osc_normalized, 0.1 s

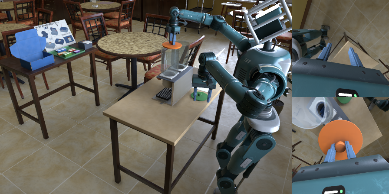R 568 -336 463, 1 0 -100, -63 77 -1, 30. L 330 279 392, 0 0 -100, 100 4 0, 55. Base. Camera 362 1337 1009, 20 -84 -51, -97 -23 1

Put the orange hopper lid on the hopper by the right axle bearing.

[0.004, 0.004, -0.027, 0.000, 0.000, 0.000, 0.99, 0.000, 0.000, 0.000, 0.000, 0.000, 0.000, 0.01, 0.000, 0.000, 0.000]
